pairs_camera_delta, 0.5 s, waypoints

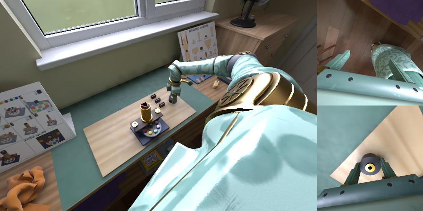R 92 -47 796, 0 65 76, 12 75 -65, 53. L -309 590 358, 0 65 76, 61 -60 52, 110. Base. Head -52 49. Camera 1328, 0 -65 -76

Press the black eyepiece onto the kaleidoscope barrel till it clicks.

R: position x=+0 y=-13 z=-14 rotation rx=+0.1 ry=+0.0 rz=+0.0 grip=-11 | L: position x=+0 y=-1 z=+0 | base forward=+0 left=+0 turn_left=+0.0 | head pan=+0.2 tilt=+0.0
